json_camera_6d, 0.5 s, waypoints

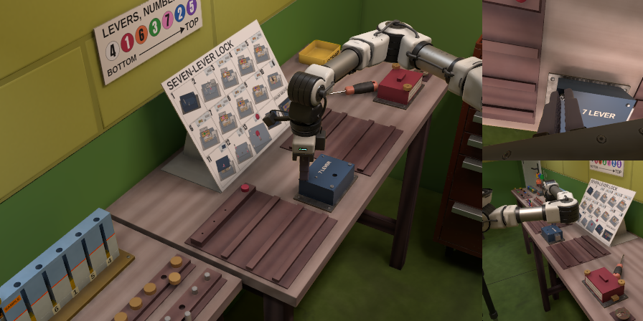R 149 29 1354, 5 81 58, 17 -58 80, 8. Base. Camera 882, -4 -81 -59
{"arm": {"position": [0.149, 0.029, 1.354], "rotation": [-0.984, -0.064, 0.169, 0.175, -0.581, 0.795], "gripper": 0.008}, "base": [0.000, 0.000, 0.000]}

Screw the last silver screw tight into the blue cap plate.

{"arm": {"position": [0.149, 0.030, 1.354], "rotation": [-0.201, -0.569, 0.798, 0.979, -0.152, 0.138], "gripper": 0.000}, "base": [0.000, 0.000, 0.000]}
